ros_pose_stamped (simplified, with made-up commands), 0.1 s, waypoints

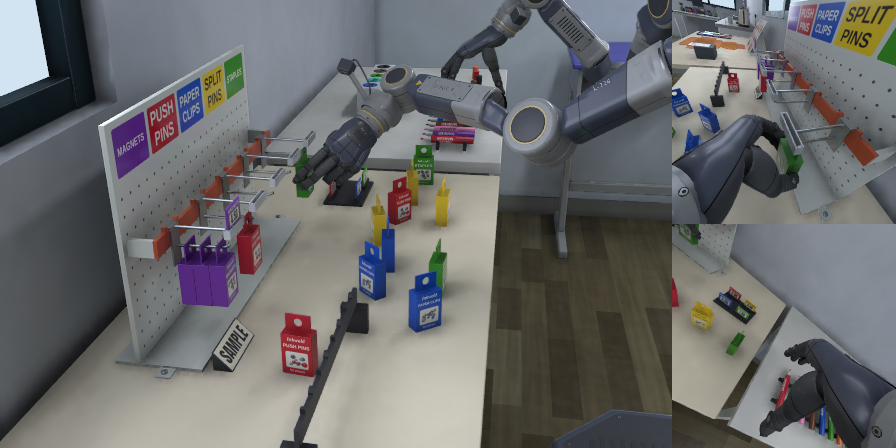R 462 -324 982, 0 0 -100, 100 0 0, 96, tips 15 -12 123, 21 106 124, 4 106 125, -13 107 122, -28 104 102. L 731 88 920, 71 1 -70, 1 -100 -1, 39, tips 15 -18 124, 24 -73 126, 7 -73 125, -10 -42 57, -22 -41 52. Base. Camera 385 1330 1388, 21 -89 -40, -98 -22 -3
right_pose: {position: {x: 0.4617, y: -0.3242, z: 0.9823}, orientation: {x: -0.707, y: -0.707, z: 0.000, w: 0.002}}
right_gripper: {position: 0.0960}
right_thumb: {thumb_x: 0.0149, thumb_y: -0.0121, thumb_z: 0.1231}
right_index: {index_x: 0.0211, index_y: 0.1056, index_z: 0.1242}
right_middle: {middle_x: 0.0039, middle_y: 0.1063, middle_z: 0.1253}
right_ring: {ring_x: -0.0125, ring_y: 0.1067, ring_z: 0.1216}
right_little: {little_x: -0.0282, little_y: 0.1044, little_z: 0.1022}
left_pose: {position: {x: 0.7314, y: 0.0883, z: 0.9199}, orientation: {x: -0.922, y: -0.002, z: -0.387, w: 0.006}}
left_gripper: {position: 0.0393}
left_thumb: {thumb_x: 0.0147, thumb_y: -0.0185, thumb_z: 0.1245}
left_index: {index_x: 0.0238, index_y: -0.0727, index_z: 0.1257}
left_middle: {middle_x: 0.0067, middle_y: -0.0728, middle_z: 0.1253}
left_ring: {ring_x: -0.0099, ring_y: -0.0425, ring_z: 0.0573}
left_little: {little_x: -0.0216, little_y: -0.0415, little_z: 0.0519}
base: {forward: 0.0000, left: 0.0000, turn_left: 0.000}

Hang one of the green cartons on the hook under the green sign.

right_pose: {position: {x: 0.4615, y: -0.3233, z: 0.9827}, orientation: {x: -0.707, y: -0.707, z: 0.000, w: 0.001}}
right_thumb: {thumb_x: 0.0149, thumb_y: -0.0120, thumb_z: 0.1231}
left_pose: {position: {x: 0.7397, y: 0.0882, z: 0.9171}, orientation: {x: -0.922, y: -0.002, z: -0.387, w: 0.006}}
left_gripper: {position: 0.0258}
left_thumb: {thumb_x: 0.0157, thumb_y: -0.0259, thumb_z: 0.1234}
left_index: {index_x: 0.0229, index_y: -0.0686, index_z: 0.1245}
left_middle: {middle_x: 0.0066, middle_y: -0.0688, middle_z: 0.1244}
left_ring: {ring_x: -0.0100, ring_y: -0.0427, ring_z: 0.0572}
left_little: {little_x: -0.0213, little_y: -0.0415, little_z: 0.0518}
base: {forward: 0.0002, left: 0.0000, turn_left: 0.000}
